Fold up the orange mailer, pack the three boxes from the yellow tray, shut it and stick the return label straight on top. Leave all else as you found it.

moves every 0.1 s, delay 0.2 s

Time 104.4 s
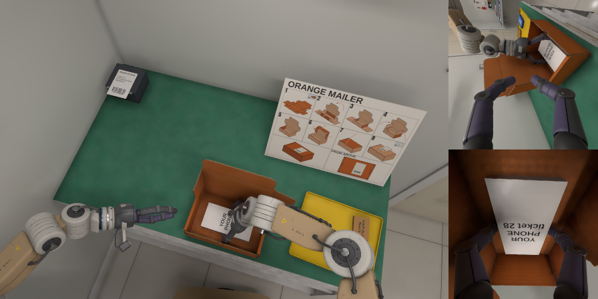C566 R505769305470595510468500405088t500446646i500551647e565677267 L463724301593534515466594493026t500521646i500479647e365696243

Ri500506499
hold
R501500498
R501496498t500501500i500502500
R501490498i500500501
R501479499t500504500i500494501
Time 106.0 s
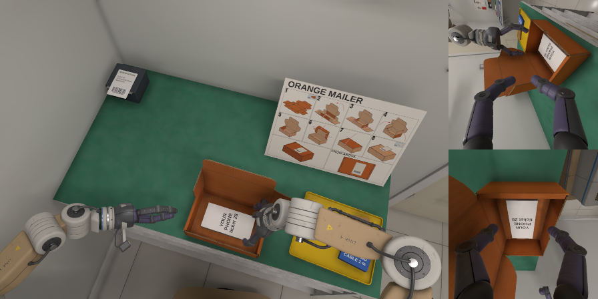C566 R523744297471595512464501407088t500447646i500552647e585659262 L463724301593534515466594493026t500521646i500479647e365696243

R561503485499503500500
R561504485499504499500
R562506485e541505467
R561507484500503500500e536506465
R560509484
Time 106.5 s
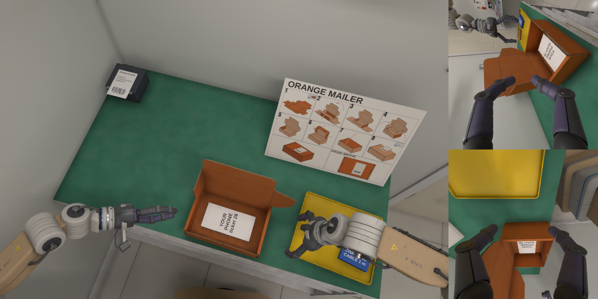C566 R555745289472595513458500409089t500447646i500553647e612660248 L463724301593534515466594493026t500521646i500479647e365696243

R561510483500502500500
R561511484499502499500
R559510484499502499500
R554510485500502499500
R545508487
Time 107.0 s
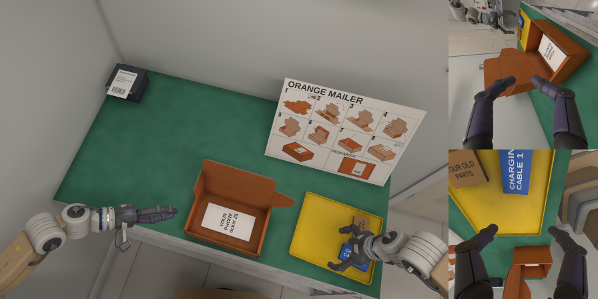C566 R586750281472595514455500411089t500447646i500553647e630665227 L464724301593534515466594494026t500521646i500479647e365696243

R533506490500501499500
R517502494
hold
hold
hold
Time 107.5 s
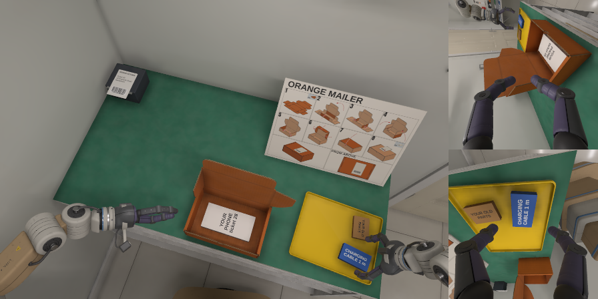C566 R604754276472595514454500411089t500447646i500553647e635670215 L464724301593534515466594493026t500521646i500479647e365696243

hold
hold
R499498500
R498498500
hold
hold
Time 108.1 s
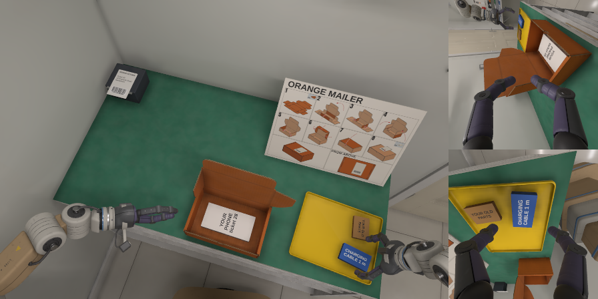C566 R604754276473595514453500411089t500447646i500553647e635670215 L464724301593534515466594493026t500521646i500479647e365696244

hold
R500501499t500514500i500489500
R500503499
R499506499i500489500
R499507500i500496500
R499508500i500495500
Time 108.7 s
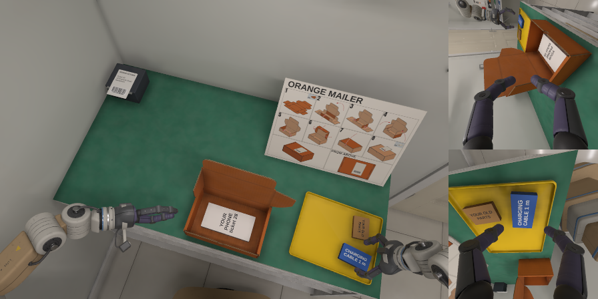C566 R603755276473595514454500411068t500459646i500544647e635670216 L464724301593534515466594493026t500521646i500479647e365696243

R500509500t500499500i500489499
R500509500t500501500i500497500
R499509499t500508499i500491499
R499509499t500501500i500503500
R499510499500501500500
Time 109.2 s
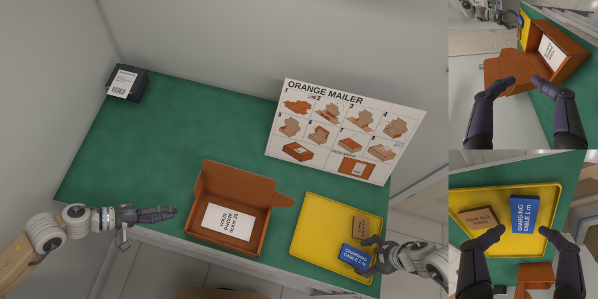C566 R603761276473595514454500411055t500463646i500535647e635672217 L464724301593534515466594493026t500521646i500479647e365696244

R500512499
R500512500
R500511499
R500507499
R500503499
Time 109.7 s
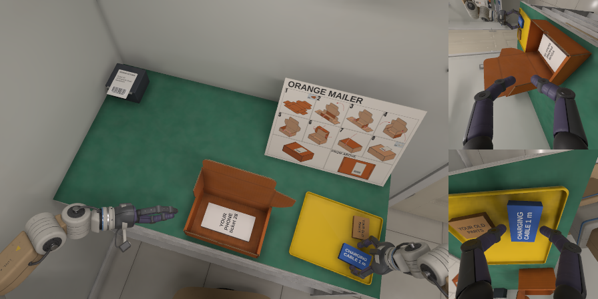C566 R603767277473595514453500412059t500462646i500537647e634674219 L464724301593534515466594493026t500521646i500479647e365696243

hold
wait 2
Rt500505500i500495500
hold
Rt500505500i500495500
Rt500505500i500495500
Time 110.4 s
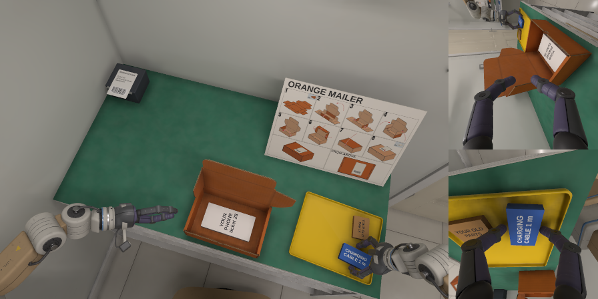C566 R603768277473595514453500412055t500464646i500536647e634675219 L464724301593534515466594493026t500521646i500479647e365696243

Rt500505500i500499500
Rt500505499i500493499
Rt500511497i500481495
Rt500518494i500470490
Rt500519494i500469490
R499497499t500521494
R499492499i500470490
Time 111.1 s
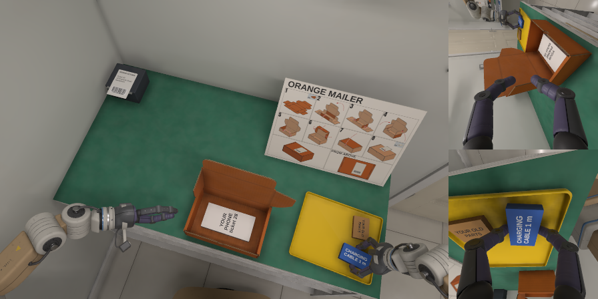C566 R603768277473595514453500412045t500469646i500531646e634675219 L464724301593534515466594493026t500521646i500479647e365696243

R500485499
R499476498500499500500
R498467497500497500500
R492463499500496500500
R482465501500495500500
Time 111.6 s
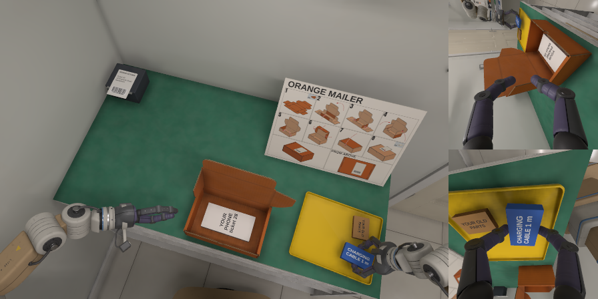C566 R603759276473595514454500411045t500469646i500531646e635672217 L464724301593534515466594494026t500521646i500479647e365696243

R469473506500495500500
R457483510500495500500
R450490513499496500500e481487536
R447494514499496500500e477487539
R446495515500497501500
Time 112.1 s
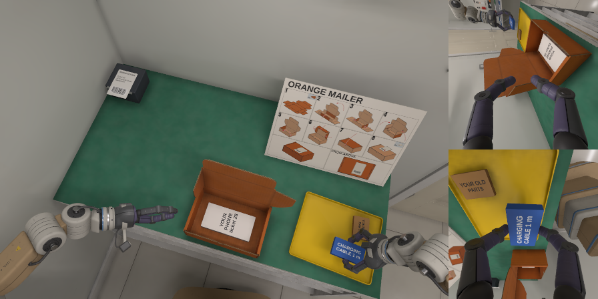C566 R586748280472595512462500408045t500469646i500531646e630666226 L464724301593534515466594493026t500521646i500479647e365696244

R444495515501497501500
R445496515
R445497515500498501500
R446498515
R446498515500499500500e456497533
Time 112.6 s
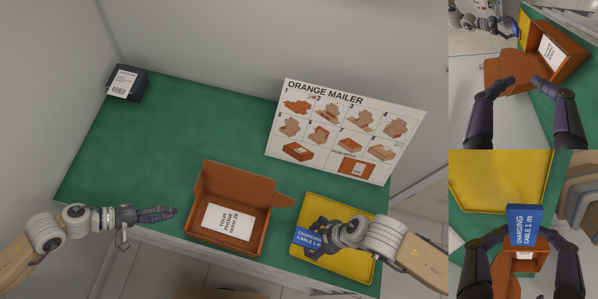C566 R558746289471595510466500406045t500469646i500531646e615663245 L464724301593534515466594493026t500521646i500479647e365696243

R447498515501499500500e454497529
R447499515e455500525
R448499515501499501500e453504522
R447498515e449503519
R446499514
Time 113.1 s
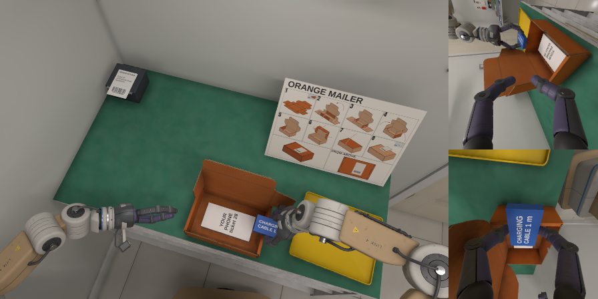C566 R529746298471595509468500405045t500469646i500531646e592662260 L463724301593534515466594493026t500521646i500479647e365696243

R447500514501499500500
R448501513
R451502512
R459503509
R471502507
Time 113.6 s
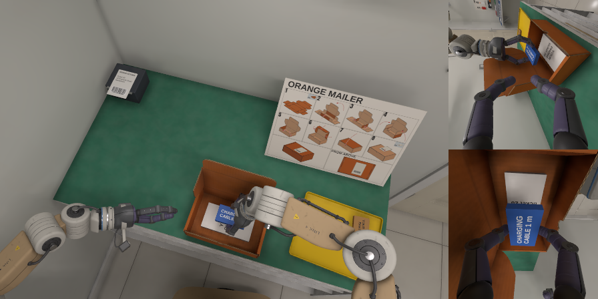C566 R504747305471595509469499405045t500469646i500531646e569664266 L463724301593534515466594493026t500521646i500479647e365696243

R484500504
hold
hold
hold
hold
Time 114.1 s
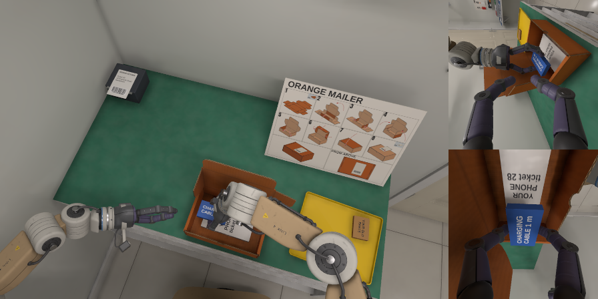C566 R493748308471595509469500405045t500469646i500531646e553667265 L463724301593534515466594493026t500521646i500479647e365696244

hold
hold
R503499498
hold
R502499498
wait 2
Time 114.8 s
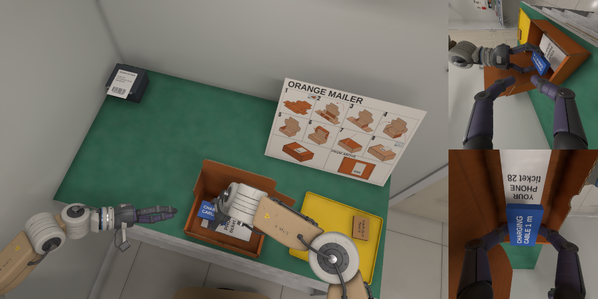C566 R493748308471595510469500405045t500469646i500531646e554667265 L463724301593534515466594493026t500521646i500479647e365696243

R502503500
R503509501500501500500
R503517501
R502523500
R501524499
R501521499
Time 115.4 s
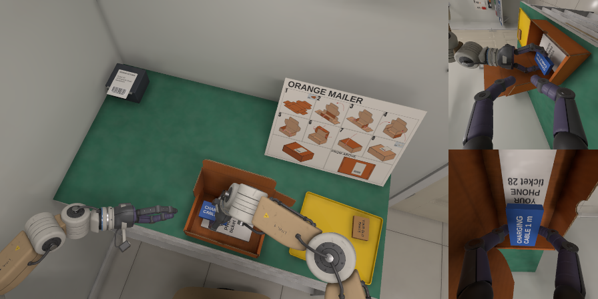C566 R494754309471595510468500405045t500469646i500531646e553670265 L463724301593534515466594493026t500521646i500479647e365696243

R501515499
R501511498
R501506498
R501504499
hold
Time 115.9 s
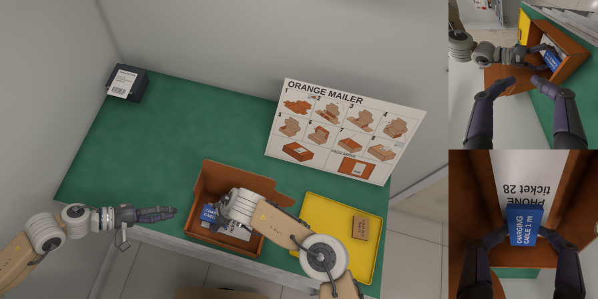C566 R494763309471595510468500405045t500469646i500531646e552677266 L463724301593534515466594493026t500521646i500479647e365696243

hold
Rt500515496i500477494
Rt500505499i500492499
Rt500499500i500501500
Rt500497500i500503500
Rt500495500i500504500
Rt500493500i500506500
Rt500495500i500506500
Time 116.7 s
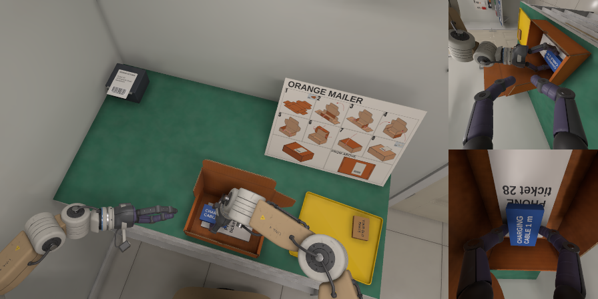C566 R494764309471595510468500405050t500467646i500534646e552677266 L463724301593534515466594493026t500521646i500479647e365696244

Ri500507501
hold
Ri500505501
R501498498
R501493498
R501485498
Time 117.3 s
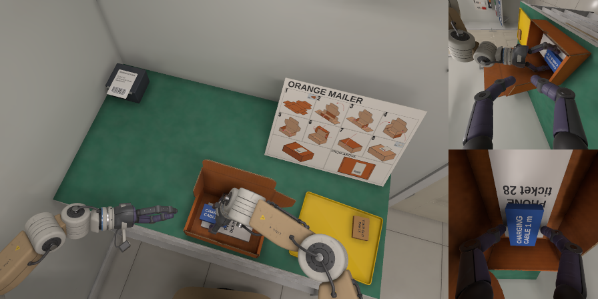C566 R494764309471595510468500405061t500461646i500539646e552677266 L463724301593534515466594493026t500521646i500479647e365696243

R502474498i500498500
R504467497500501500500i500496500
R512467494499504500500
R523471489499508500500e526477500
R538477483498512500500e542481500
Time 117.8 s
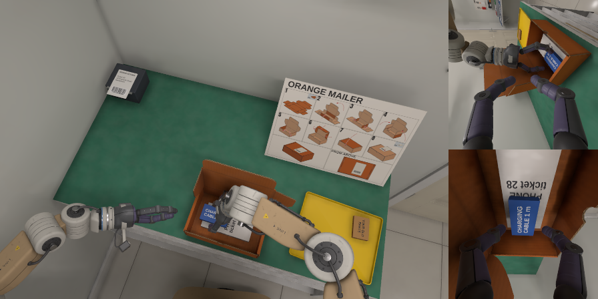C566 R494755309471595510467500405062t500461646i500540647e554671266 L463724301593534515466594493026t500521646i500479647e365696243

R549484478497516499500
R556487476497519499500
R558491475497521498500
R558494477496524498500
R557497481496526498500
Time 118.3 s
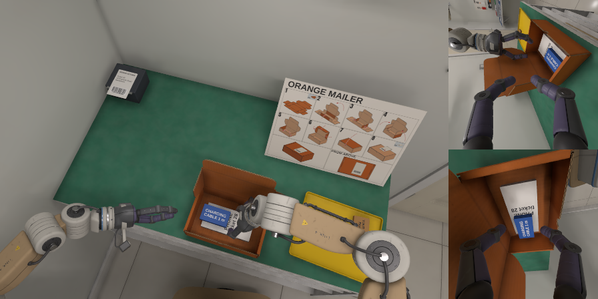C566 R514745301475596515446499416060t500461646i500538647e577663264 L463724301593534515466594494026t500521646i500479647e365696244

R558500484496529498500e537498485
R558503485495531498500e533499484
R558504487495531498500e531496482
R558505491496529497500e529494481
R558506497497525498500e526498481
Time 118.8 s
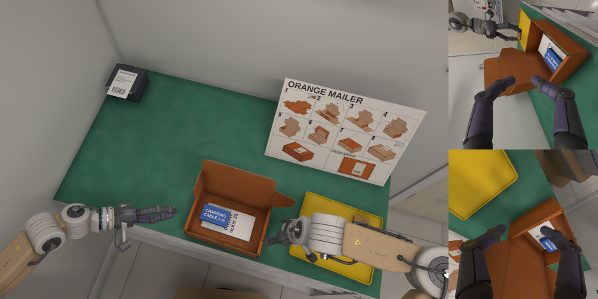C566 R543744291485597519413497450060t500461646i500538647e600662256 L463724301593534515466594493026t500521646i500479647e365696243

R559507503497521498500
R559509508497518498500
R561510512498516498500
R561510513499515499500
R561509513499515499500
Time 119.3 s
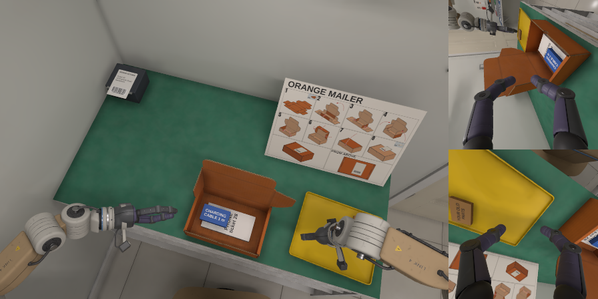C566 R577748292497599516400498494060t500461646i500538647e617664244 L463724301593534515466594493026t500521646i500479647e365697243

R559509513499515498500e507506494
R552508512499513498500e502504499
R540506509500510498500
R527504505500506499500
R514501503500503499500
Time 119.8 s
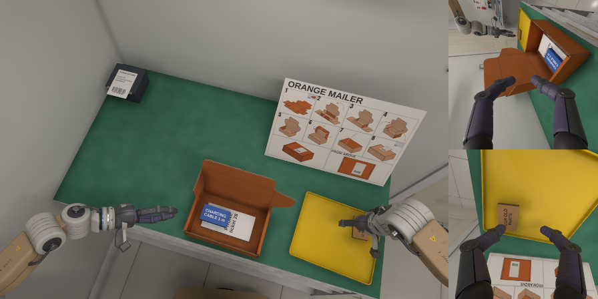C566 R604753298501599514402499518060t500461646i500538647e621666240 L464724301593534515466594493026t500521646i500479647e365696243

hold
hold
hold
hold
hold
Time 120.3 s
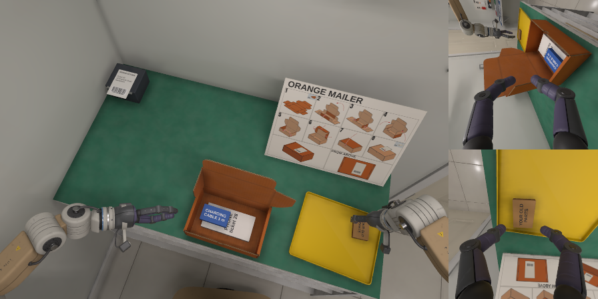C566 R611754299503599513403500523060t500461646i500538647e621667240 L464724301593534515466594493026t500521646i500479647e365696243

R498498499
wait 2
R500499499
hold
R500500499t500501500i500499499
R500505499t500505500i500493499
R501512498t500501500i500499500
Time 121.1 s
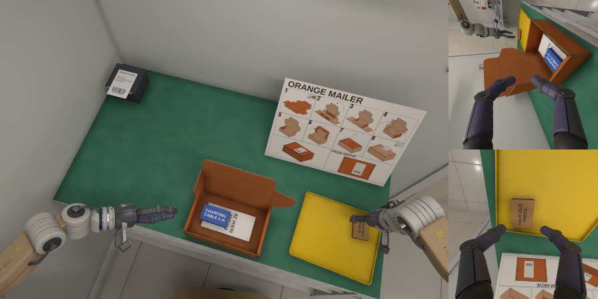C566 R611754299503599513403500523060t500461646i500538647e621667241 L464724301593534515466594493026t500521646i500479647e365696243

R501519498t500505499i500493499
R502523498t500499500i500502500
R501523499
R501519499
R500512499
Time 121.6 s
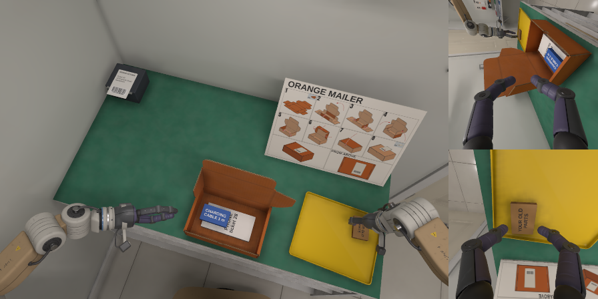C566 R611762299503599513403500523051t500465645i500533646e621672242 L464724301593534515466594493026t500521646i500479647e365696243

R500508499
hold
hold
Ri500501501
hold
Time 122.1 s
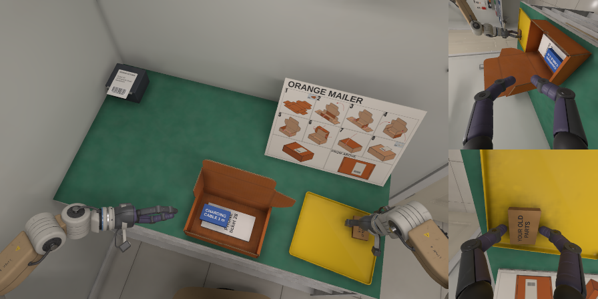C566 R612769299503599513403500523056t500463646i500536646e620675242 L464724301593534515466594494026t500521646i500479647e365696243

Rt500505500i500496501
hold
Rt500505500i500495500
R501501498t500505500i500495500
R501501498t500505500i500495500
Rt500505500
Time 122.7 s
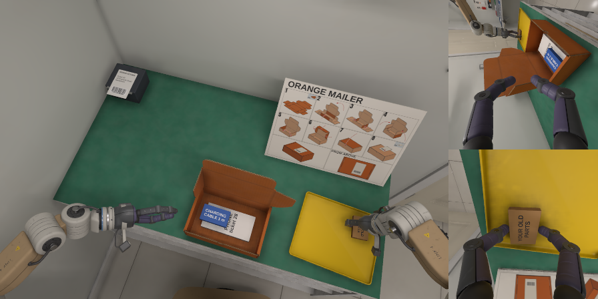C566 R611768299503599514403500523048t500468646i500534646e621675242 L463724301593534515466594493026t500521646i500479647e365696243

Rt500503499i500494499
Rt500510497i500483496
Rt500518495i500472492
Rt500519494i500471491
Rt500520494i500471491
R500499498
R500497498t500520494
R500491498
R500483498500499500500
R498477494500495500500
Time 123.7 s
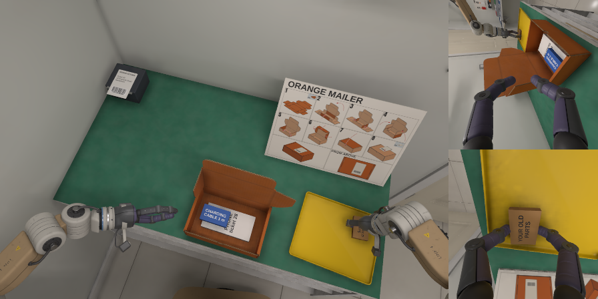C566 R612769299503599513403500523043t500471645i500531646e621675242 L464724301593534515466594493026t500521646i500479647e365696243

R496474489500490500500
R494475482500482500500e510483485
R493477476500477500500
R489479474500473500500
R484481475499472500500
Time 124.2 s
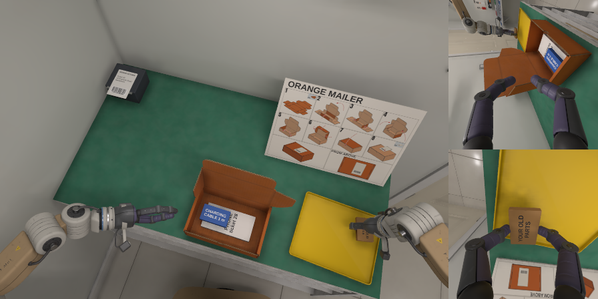C566 R610758295502599514400500509043t500471645i500531646e624669237 L464724301593534515466594493026t500521646i500479647e365696243

R474485482499472500500
R463488490499472500500
R452491496499472500500
R447493500499473501500e479489525
R445495502500473501500
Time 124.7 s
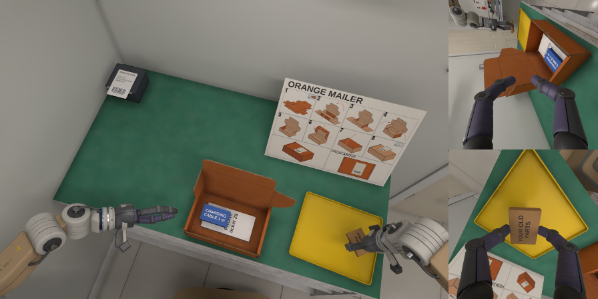C566 R599750286495599513408501461043t500471645i500531646e627664232 L464724301593534515466594493026t500521646i500479647e365696243

R444495503500474501500
R444496504500476500500
R445496506500480500500
R446497509500484501500
R446498512500488501500
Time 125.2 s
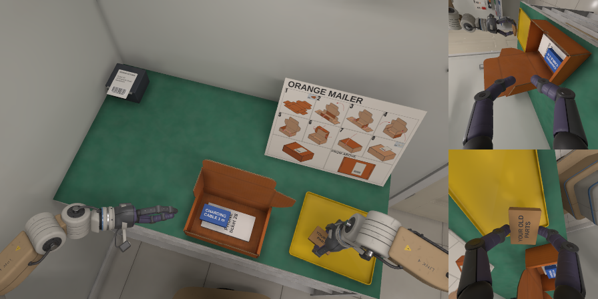C566 R568747288490599509439501421043t500471645i500531646e610660249 L464724301593534515466594493026t500521646i500479647e365696243

R446499513500490501500e453498525
R447499513500490501500
R447498513500490500500
R447499513501491500500
R450501511501492501500
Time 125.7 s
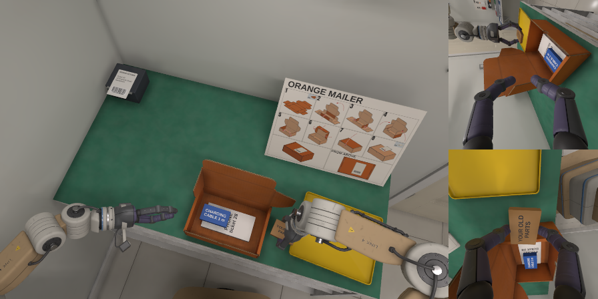C566 R539747295488599505457499410043t500471645i500531646e586659261 L463724301593534515466594493026t500521646i500479647e365696243

R455502509501493501500
R466503506
R478503503
R490502500501499501500
hold
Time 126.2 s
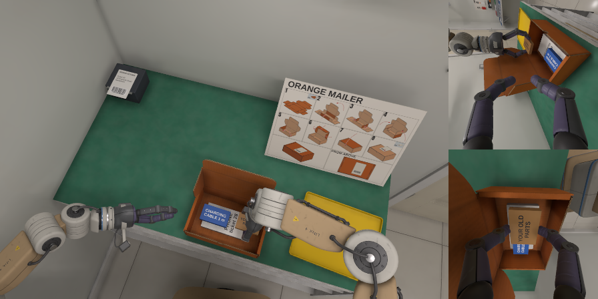C566 R517748300488599504468499405043t500471645i500531646e567661265 L463724301593534515466594493026t500521646i500479647e365696243

hold
R501498499
R501499499
R502504500
R503511502
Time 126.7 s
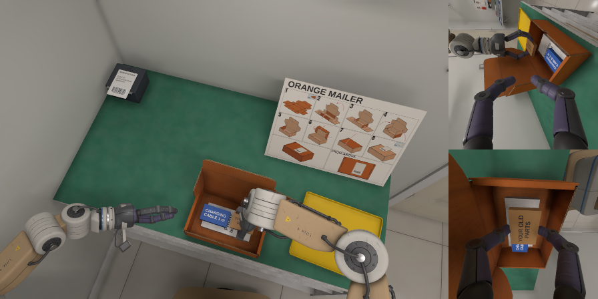C566 R515749300487599504468500405043t500471645i500531646e565662265 L463724301593534515466594494026t500521646i500479647e365696243

R502518502500501500500
R502524501
R501525499
R501522498
R501516499
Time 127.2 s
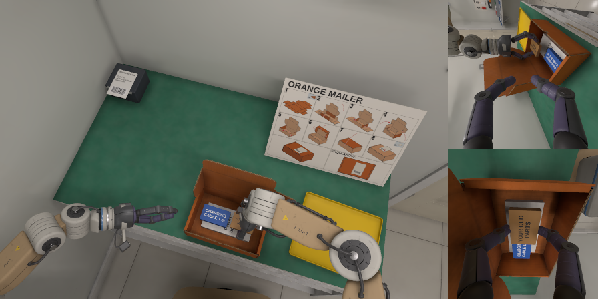C566 R515758302487599504468499405043t500471645i500531646e564669266 L463724301593534515466594493026t500521646i500479647e365696243

R501512499
R501507499
R501505498
hold
hold
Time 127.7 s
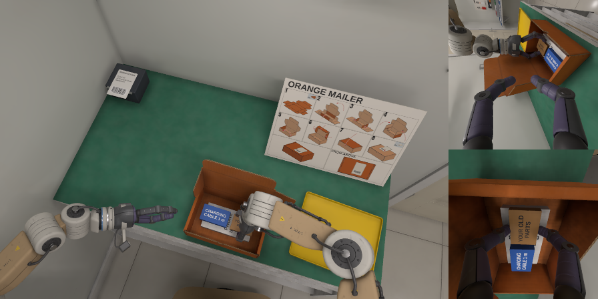C566 R515764302487599505468500405043t500471645i500531646e563672267 L463724301593534515466594494026t500521646i500479647e365696243

R501499499
hold
hold
hold
R501498498
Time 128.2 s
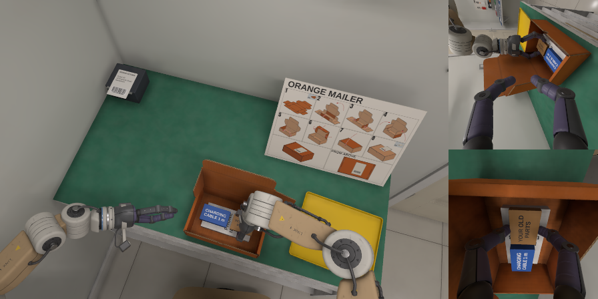C566 R515764302487599504468500405043t500471645i500531646e563672267 L463724301593534515466594493026t500521646i500479647e365697244

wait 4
R501501499t500510498i500485497
R501504498t500500499i500499500
R501505498t500498500i500502500
Rt500496500i500504500
Rt500494501i500506501
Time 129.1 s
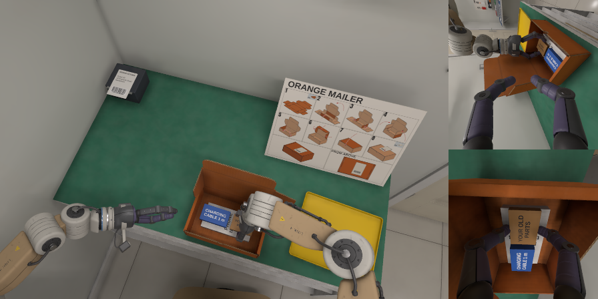C566 R515765302487599505468500405045t500469645i500532645e563673267 L463724301593534515466594494026t500521646i500479647e365696244

Rt500492501i500507501
Rt500491502i500508502
Rt500490502i500509503
Rt500490502i500510503
Ri500510502
Rt500499500i500510502
Rt500504499i500511502
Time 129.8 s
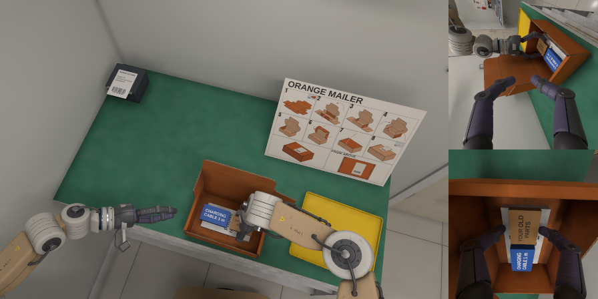C566 R515764302487599504468500405059t500459647i500535646e563673267 L463724301593534515466594493026t500521646i500479647e365697244

R501500496 L502499499500500501500
R501494496i500512503 L504499499500499502500
R501483497 L510502500499498504500
R501470499i500501500 L518505501497496508500
R503463498500502501500i500493499 L527509503496494513500
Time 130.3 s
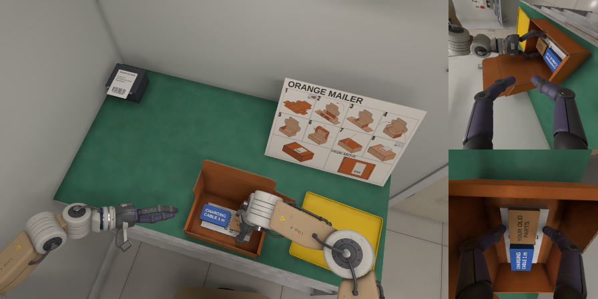C566 R515763302487599504468499405066t500462646i500545648e563672267 L464725301592536516465593493026t500521646i500479647e365697244

R506464496498505503500i500491498 L533512505496493516500
R512468493497511507500 L537513506495492518500
R519474489494517511500 L537513506495492518500
R524478486493522514500 L536514506496492518500
R526480484492525516500 L535515505496492517500
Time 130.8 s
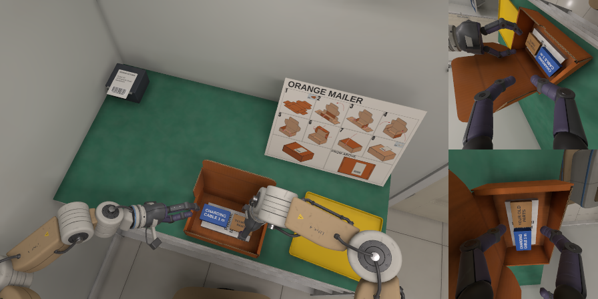C566 R519745299478598503454493411059t500462646i500538646e577663264 L481733305576561522442579480026t500521646i500479647e381698263

R526480486491526517500 L534518505497493514500
R526480490491526517500 L530522504498496510500
R525479496491526517500e548510475 L524527503499498505500
R525478502492525517500 L518531501
R525477506492525517500 L511531500500499500500
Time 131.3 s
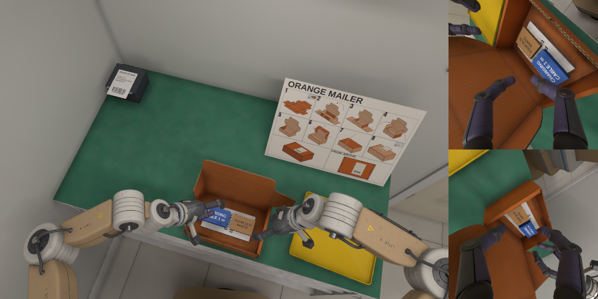C566 R531736294455589506428468439059t500462646i500537646e601667257 L496742308560576525430565471026t500521646i500479647e401696275

R525477507491526516500 L504527500
R524477508491525516500 L500521499
R522479507493524516500 L499516499
R518483505494519513500 L499511499
R513487503496513509500 L499508499
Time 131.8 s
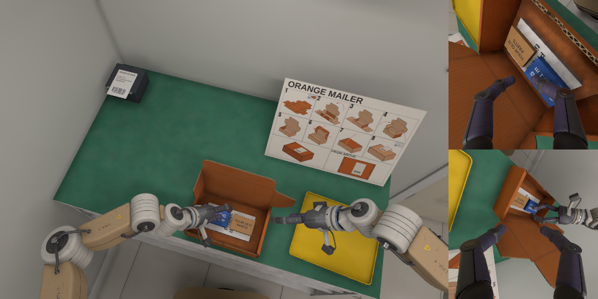C566 R543724298436575519423439481059t500462646i500537646e620672242 L500757308559577525430564470026t500521646i500479647e407704274

R506492502498507505500 L499506499
L499504499t500506501
R500499500500501500500 Lt500508502
Lt500510503
R499499499 Lt500512504
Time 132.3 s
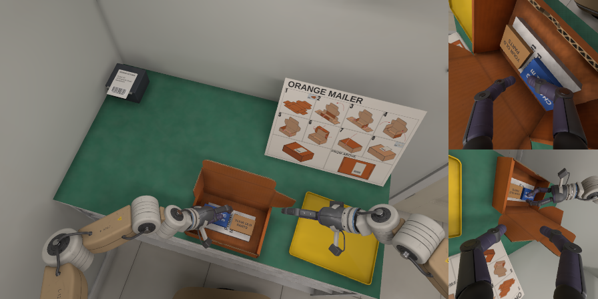C566 R548720300432568527429430497059t500462646i500537646e626675235 L500759308559576525430565470020t500515644i500479647e407706273

Lt500513504
Lt500514504
Lt500514504
R500498501501499500500 Lt500515504
R502499508503495499500 L498505499t500516504
R504500516505491497500 L498507499t500517504e501500501
R504500525507488496500 L498509498t500518504
